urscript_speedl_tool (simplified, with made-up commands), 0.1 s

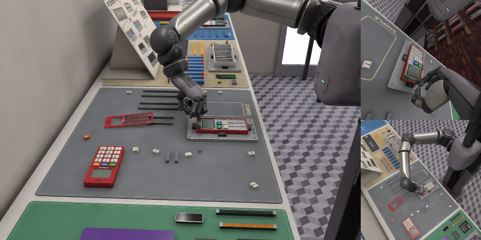R 22 429 758, -14 99 -2, 83 10 -55, 1, tips 15 29 91, 15 49 92, 5 36 57, -8 35 50. Base. Camera 473, 0 50 87, 100 1 0

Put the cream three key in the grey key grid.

speedl(in_tool([0.078, 0.142, -0.025, -0.02, -0.20, -0.90]), a=5)
rq_move(255)
set_thumb([0.000, 0.000, 0.000])
set_index([0.000, 0.000, 0.000])
set_middle([0.000, 0.000, 0.000])
set_ring([0.000, 0.000, 0.000])
set_base([0.000, 0.000, 0.00])
